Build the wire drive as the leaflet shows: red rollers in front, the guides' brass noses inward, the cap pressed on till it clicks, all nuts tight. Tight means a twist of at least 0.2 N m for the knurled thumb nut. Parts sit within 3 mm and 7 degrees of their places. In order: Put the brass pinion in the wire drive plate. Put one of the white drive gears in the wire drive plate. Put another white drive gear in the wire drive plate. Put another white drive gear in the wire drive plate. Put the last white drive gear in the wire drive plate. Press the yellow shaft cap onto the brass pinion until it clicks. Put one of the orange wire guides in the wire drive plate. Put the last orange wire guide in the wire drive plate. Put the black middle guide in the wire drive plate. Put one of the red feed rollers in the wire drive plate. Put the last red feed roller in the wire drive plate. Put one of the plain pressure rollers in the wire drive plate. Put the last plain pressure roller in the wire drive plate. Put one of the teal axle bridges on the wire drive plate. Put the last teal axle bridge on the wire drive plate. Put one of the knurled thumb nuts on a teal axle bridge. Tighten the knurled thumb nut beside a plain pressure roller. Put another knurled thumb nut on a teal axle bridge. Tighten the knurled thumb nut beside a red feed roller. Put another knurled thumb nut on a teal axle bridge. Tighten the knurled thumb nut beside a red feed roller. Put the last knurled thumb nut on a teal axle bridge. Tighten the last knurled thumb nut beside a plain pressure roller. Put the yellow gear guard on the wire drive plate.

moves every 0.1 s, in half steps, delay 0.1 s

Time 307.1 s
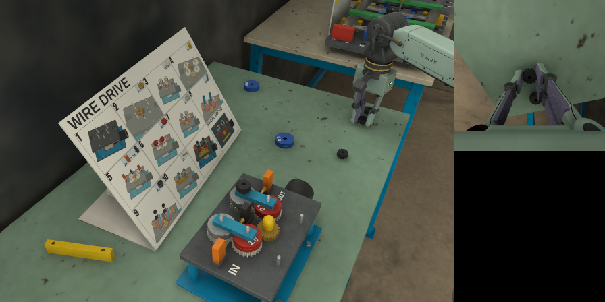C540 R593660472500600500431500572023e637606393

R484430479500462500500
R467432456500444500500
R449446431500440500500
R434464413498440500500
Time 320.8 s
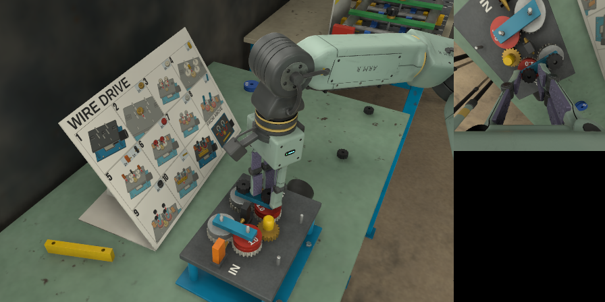C540 R519630373500600500435500576030e603587402

R500500500500378500500e500500500
R500500500500382500500e502494498
R500502500500378500500e502500500
R500500500500378500500e498502500
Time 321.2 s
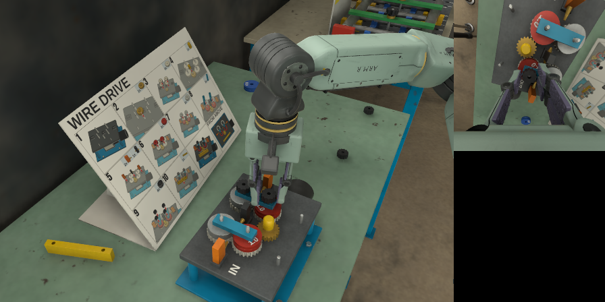C540 R519630373500600500400500496030e603587402

R500500500500380500500e498500500
R500500500500388500469e498506502
R500500500500428500500
hold
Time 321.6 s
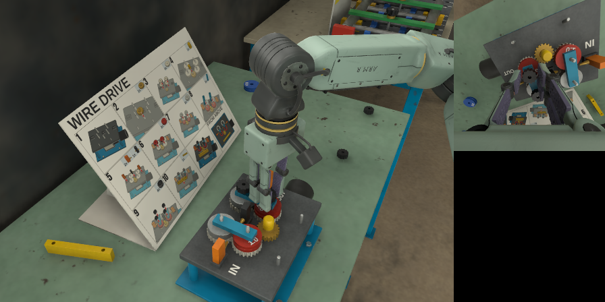C540 R519630373500600500430500429025e603589403

R500500500502496500500
hold
hold
R500500500500510500500
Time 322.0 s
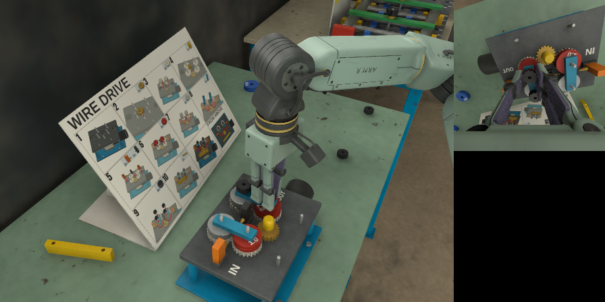C540 R519630373500600500431500428023e602589403

R500500500500550500500
R500500500500594500500
R500500500500618500500e518440476
R500500500500620500500e513458481
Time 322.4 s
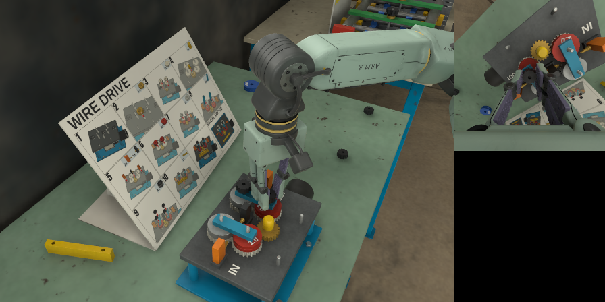C540 R519630373500600500403500476023e605581400

R500500500500622500500e506480491
R500500500500622500500e500500500
R500500500500622500500e499508504
R500500500500620500500e502496498
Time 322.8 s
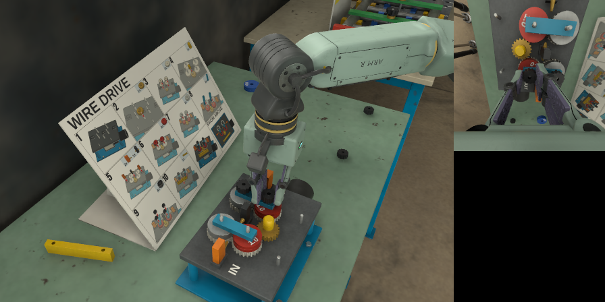C540 R519630373500600500421500561023e605579399

R500500500500622500500e502496498
R500500502500620500500e500504502
R500500502500620500500e502502502
R500500502500622500500e500502502
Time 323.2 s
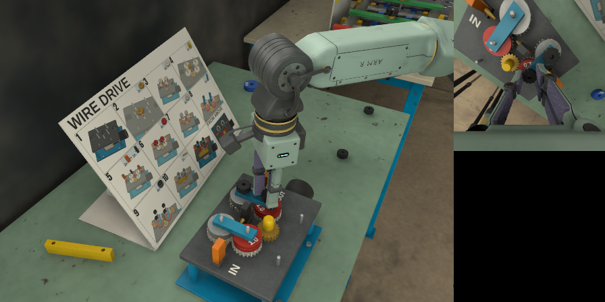C540 R519630373500600500497500600023e605578398

R500500502500624500500e499508504
R500500500500620500500e504496497
R500500500500622500500e502496498
R502500500502620500500e500504502
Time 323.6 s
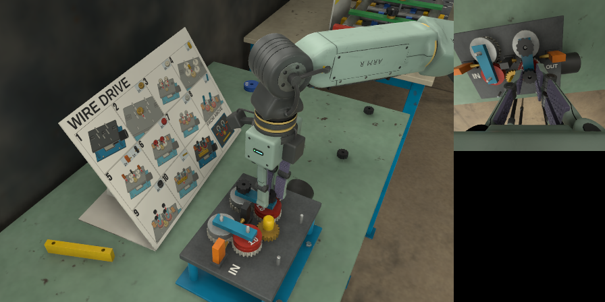C540 R519630373500600500577500563023e605578398

R502500502502620500500e502502502
R502500500500620500500e500500500
R502500500500620500500e502496498
R502500500500622500500e503492495
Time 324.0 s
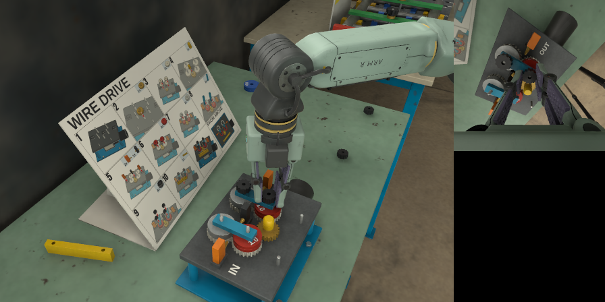C540 R519630373500600500598500480023e605578398

R502500500500620500500
R502500500500610500510e504482491
R502500500500572500507e500504502
R500500500500528500500
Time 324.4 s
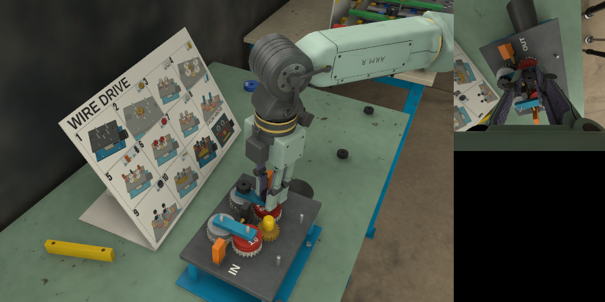C540 R519630373500600500559500419029e606576397

R500500500
hold
hold
hold
R500500500500450500500
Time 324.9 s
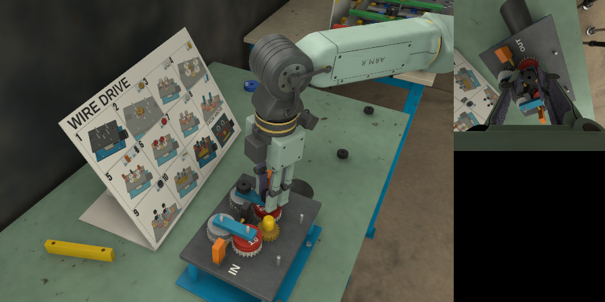C540 R519630373500600500556500417031e606576397

R500498500500400500500
R500500500500378500500e483564528
R500500500500380500500e484552522
R500502500500378500500e490528510
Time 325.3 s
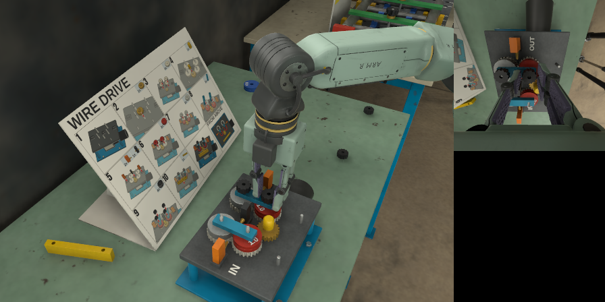C540 R519630373500600500596500473030e603587402

R500500500500382500500e498502500
R500500500500380500500e498498498
R500500500500378500500e500494498
R498500500500380500500e500498500
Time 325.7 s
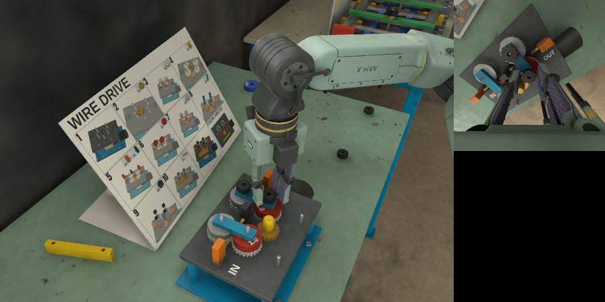C540 R519630373500600500582500557030e603587402

R500500500500378500500e498502500
R500500500500382500500e500500500
R500500500500378500500e498506502
R500500500500378500500e500500500
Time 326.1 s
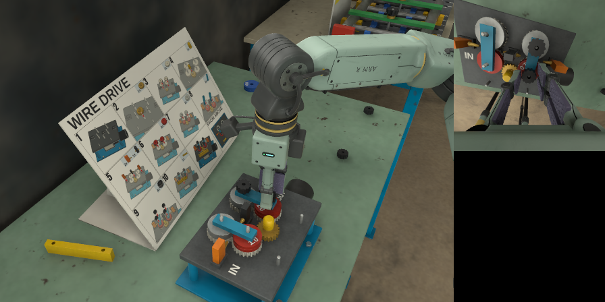C540 R519630374500600500507500600030e603587402

R500500498500378500500e504492497
R500500500500380500500e500500500
R500500500500382500500e500500500
R500500500500380500500e498506502
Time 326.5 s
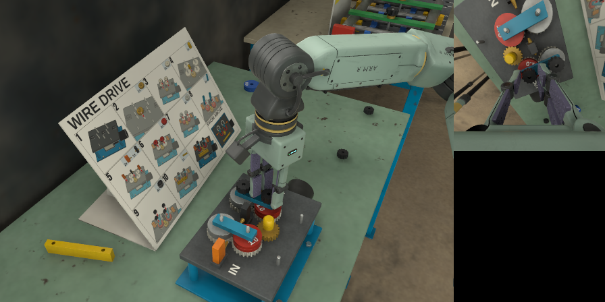C540 R519630373500600500427500568030e603587402

R500500500500378500500e500500500
R500500500500380500500e504492497
R500500500500380500500e500500500
R500500500500380500500e500500500
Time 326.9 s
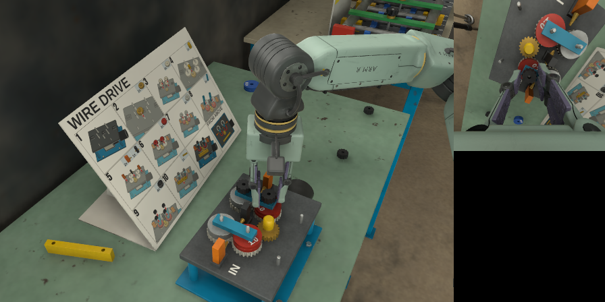C540 R519630373500600500401500485030e603587402

R500500500500390500469e496510503
R500500500500428500500
R500500500500474500500
hold
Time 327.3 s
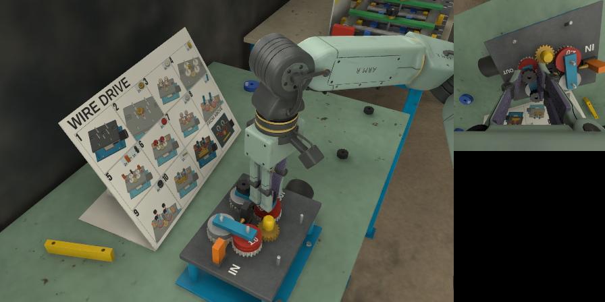C540 R519630373500600500430500428024e602589403

hold
hold
R500500500500508500500
R500500500500546500500
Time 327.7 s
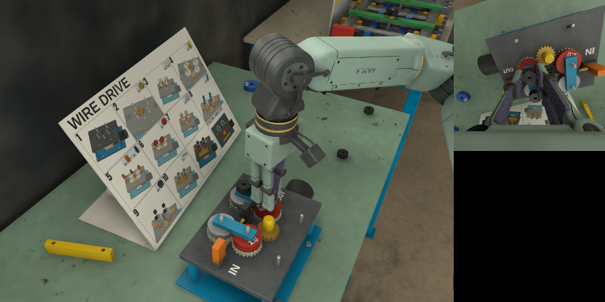C540 R519630373500600500430500428023e602589403

R500500500500588500500
R500500500500606500500
R500500500500608500500
R500500500500610500500e506472489
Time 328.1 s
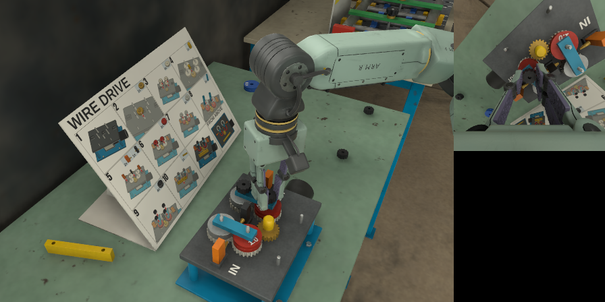C540 R519630373500600500404500473023e604583400

R500500502500612500500e500496498
R500500502500610500500e500496498
R500500502500610500500e498502500
R500500502500612500500e498498498
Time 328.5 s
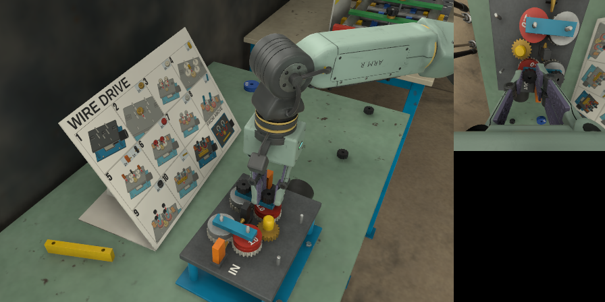C540 R519630373500600500414500551023e605579399

R500500502500612500500e498502500
R500500502500612500500e498504502
R500500502500610500500e500498498
R500500502500610500500e500502500
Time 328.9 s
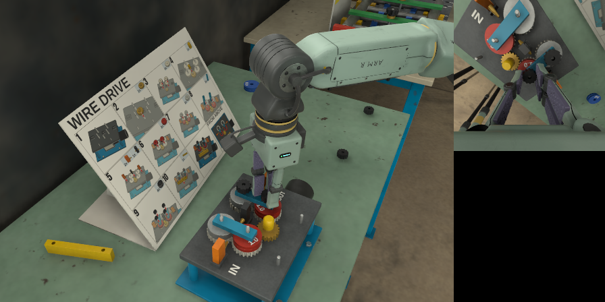C540 R519630373500600500479500598023e605579399

R500500502500612500500e500500500
R502500502500610500500e500500500
R502500502500612500500e498502500
R502500500500610500500e502498500
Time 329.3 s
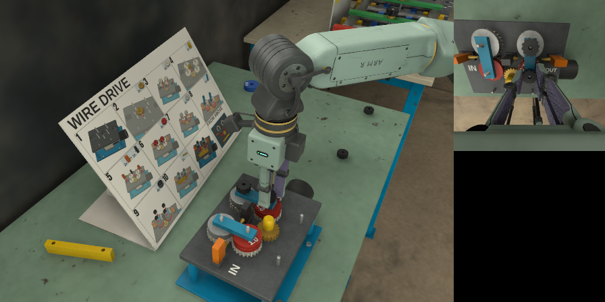C540 R519630373500600500557500582023e605579399

R502500500500610500500e500504502
R502500500500612500500e503492495
R502500500500608500500e504496497
R502500500500610500500e500504502
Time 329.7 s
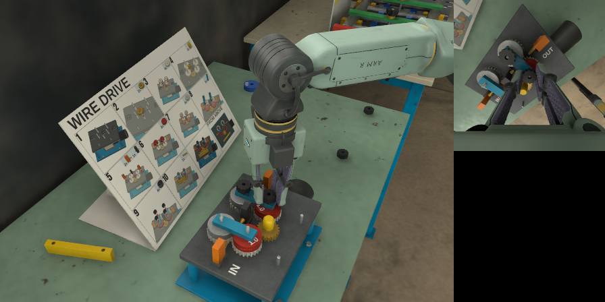C540 R519630373500600500600500506023e605578398

R502500500500606500500e500504502
R502500500500566500500
R500500502500526500500
hold
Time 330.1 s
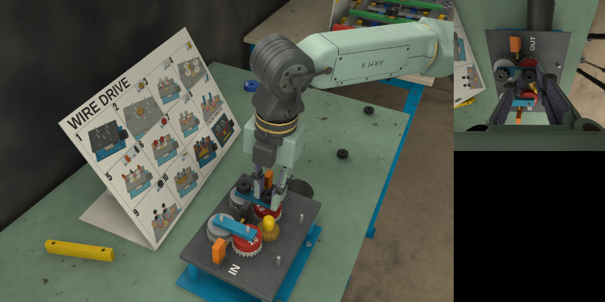C540 R519630373499600501586501449023e606578398

R500500500
hold
R500500500500512500500
R500500500500524500500
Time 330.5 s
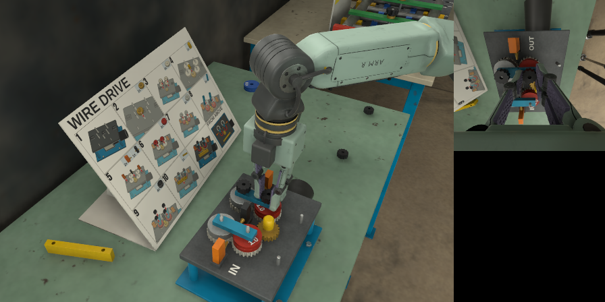C540 R519630373500600501585501448023e605578398

R500500500500530500500
R500500500500528500500
R500500500500520500500
hold
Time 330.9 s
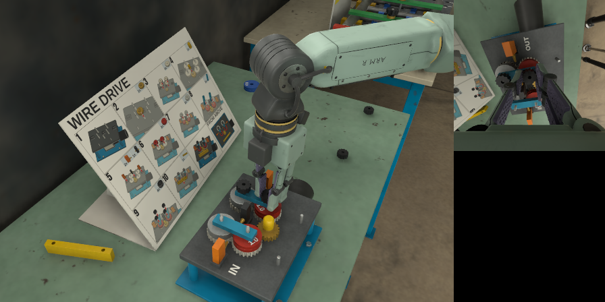C540 R519630374500600501574501432024e606575397

hold
R500500500498514500500
R500500500498526500500
R500500498500530500500e501490496
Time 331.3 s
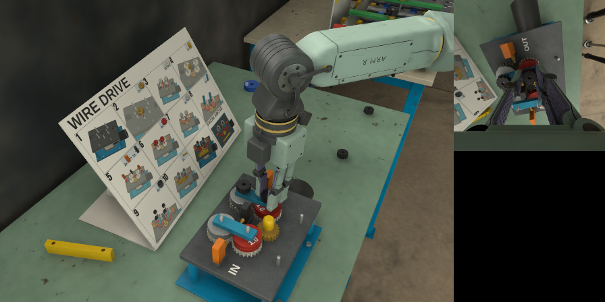C540 R519630374500600500567500426024e607574396

R500500498500528500500
R500500498500518500500
hold
hold
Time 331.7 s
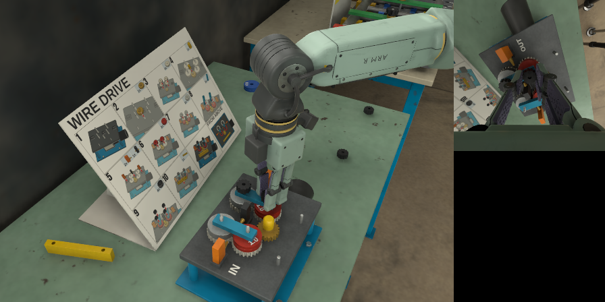C540 R519631374500600500557500418023e607572395

R500500500500502500510
R500500500500502500507
hold
hold
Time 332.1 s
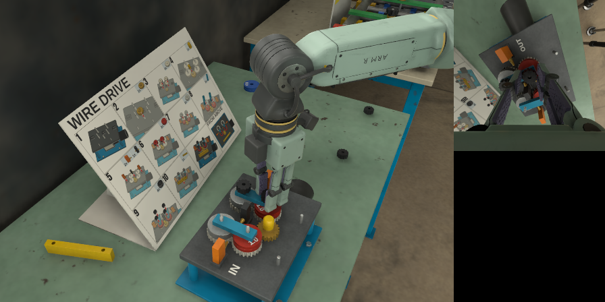C540 R519630373500600500557500417031e607572395

hold
hold
R500474500500494500500e492520512
R502452502500486500515e491526514
R514456520500468500500e506528511
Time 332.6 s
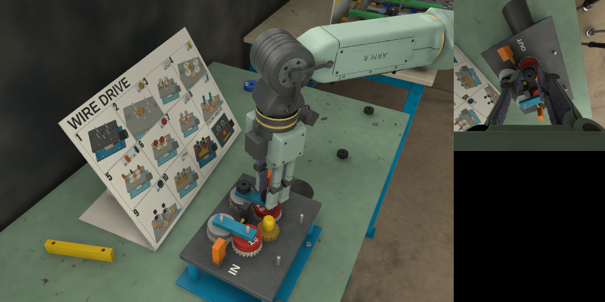C540 R519625374500600500560500420032e606575397

R531474541500446498500e524536509
R547496564500432498500
R559514582500424500500e565546497
R567522589500422500500e578520480
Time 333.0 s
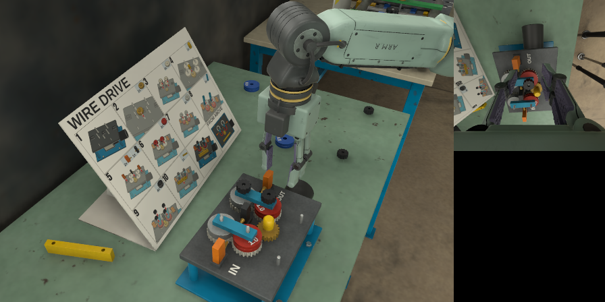C540 R528624386500600500590500456046e615585398

R566522587500422500500e575498469
R564520585502424500500e564506473
R564522587502424500500e556510475
R567522591502422500500e549518478
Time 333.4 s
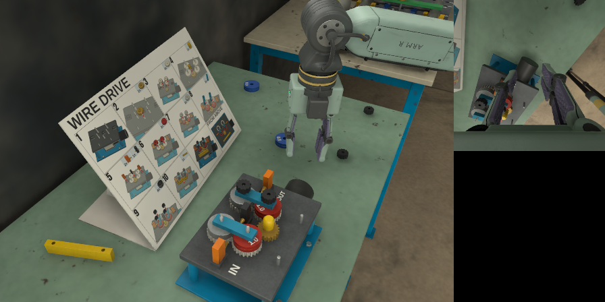C540 R540628402500600500600500504046e627586394

R567520589502420500500e542508477
R564520587502420500500e535514483
R564520587502422500500e529502482
R564522587502422500500e522510487
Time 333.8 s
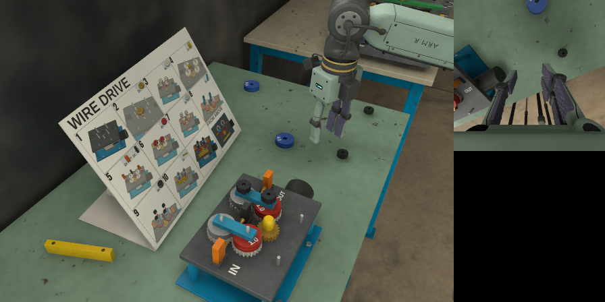C540 R556633424500600499577501564046e638589388

R564520587502422500500e517516493
R567522589502420500500e511506494
R564522587502422500500e504506499
R565520589502422500500
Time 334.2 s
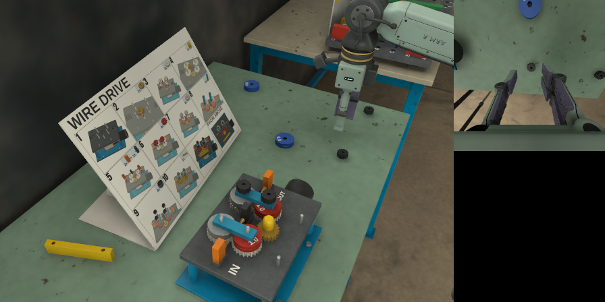C540 R570637442500600499530501595046e640592387

R565522589502422500500
R562522587502422500500
R562522587502422500500
R563522589502422500500
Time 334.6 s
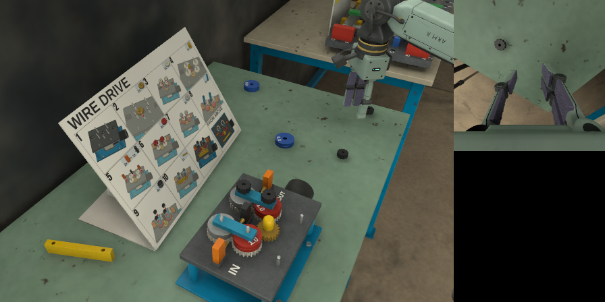C540 R583641459499600499479501598046e639596389

R562522587504422499500
R562522587504422499500
R556524578502426500500
R540534557502434498500
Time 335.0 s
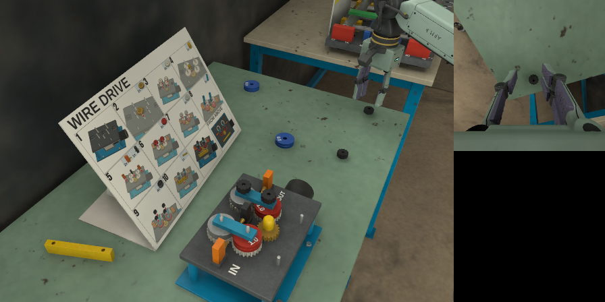C540 R596646477499600499431500572046e632600394

R521540533504448497500
R505526513504472499500
hold
hold
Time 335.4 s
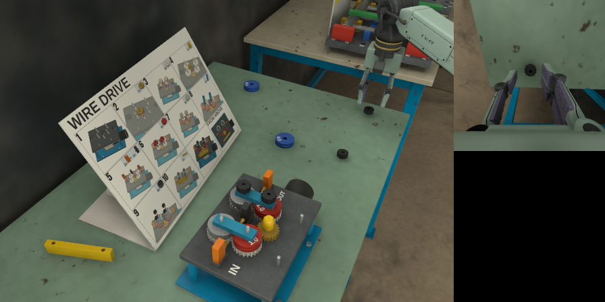C540 R601652483500600500412500547046e627603397

hold
hold
hold
R498514502
R499528504
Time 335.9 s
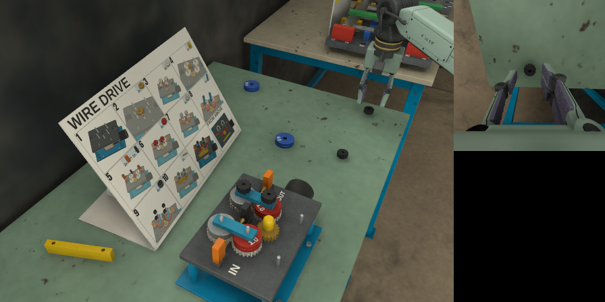C540 R601653483500600500412500547046e627603397

R498532502
R500524500
R500518500
R500518502
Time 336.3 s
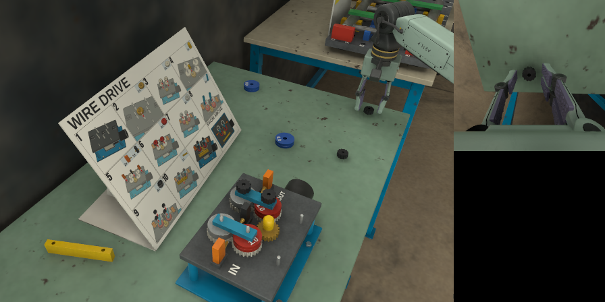C540 R600658483500600500412500547046e628606398

R500512500
hold
R500500500
R500500500500500500460
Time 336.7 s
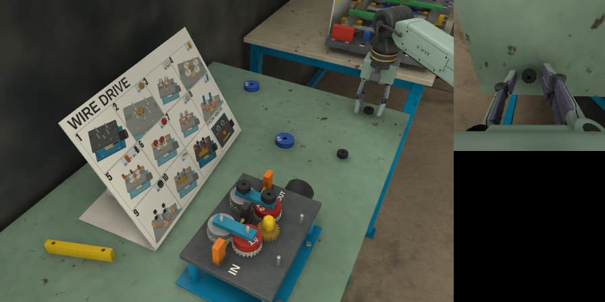C540 R600660483500600500412500547046e628607398

R500500500500500500460
R500500500500500500460
R500500500500500500460
R500500500500500500465
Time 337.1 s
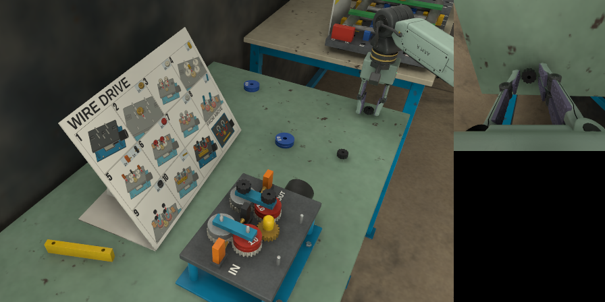C540 R600660483500600500412500547026e628607398

hold
hold
hold
hold
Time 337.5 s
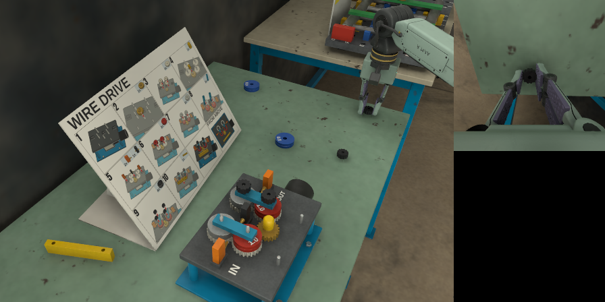C540 R600660483500600500412500547023e628607398

hold
R500474498500492500500
R494448491500484500500
R472444461500470500500
R447458429500460500500
